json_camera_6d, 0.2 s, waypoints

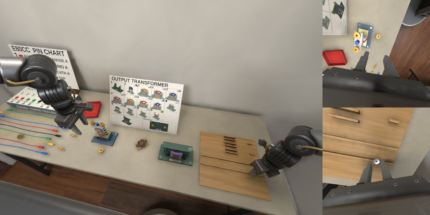R 445 305 665, 0 67 74, 98 -16 14, 25. L -350 88 623, 0 67 74, -20 73 -65, 43. Base. Camera 739, 0 -67 -74
{"right": {"position": [0.445, 0.305, 0.665], "rotation": [-0.213, -0.726, 0.653, 0.977, -0.159, 0.142], "gripper": 0.025}, "left": {"position": [-0.350, 0.088, 0.623], "rotation": [0.979, 0.149, -0.138, -0.203, 0.728, -0.655], "gripper": 0.043}, "base": [0.000, 0.000, 0.000]}

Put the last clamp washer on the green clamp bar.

{"right": {"position": [0.445, 0.309, 0.671], "rotation": [-0.212, -0.727, 0.653, 0.977, -0.159, 0.141], "gripper": 0.025}, "left": {"position": [-0.350, 0.088, 0.623], "rotation": [0.979, 0.149, -0.138, -0.203, 0.728, -0.655], "gripper": 0.043}, "base": [0.000, 0.000, 0.000]}
